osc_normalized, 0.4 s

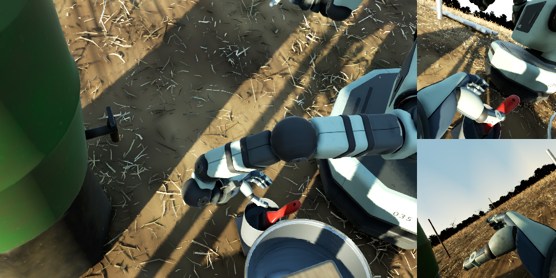R 544 -96 466, 62 78 4, 75 -61 26, 81, tips 13 -10 103, 18 89 104, 3 90 105, -11 90 102. L 334 357 217, -88 -13 -45, -22 96 16, 59, tips 13 -3 105, 18 -75 105, 4 -75 105, -10 -76 102. Camera 246 921 1194, 24 -54 -81, -90 -43 2

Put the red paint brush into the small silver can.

[0.000, 0.000, 0.000, 0.000, 0.000, 0.000, -1.00, 0.000, 0.000, 0.000, 0.000, 0.000, 0.000, 0.000, 0.000, 0.000, 0.000, 0.000, 0.000, 0.169, 0.019, 0.399, 0.023, -0.218, 0.001, -0.48, 0.000, 0.000, 0.000, 0.000, 0.000, 0.000, 0.000, 0.000, 0.000, 0.000, 0.000, 0.000]
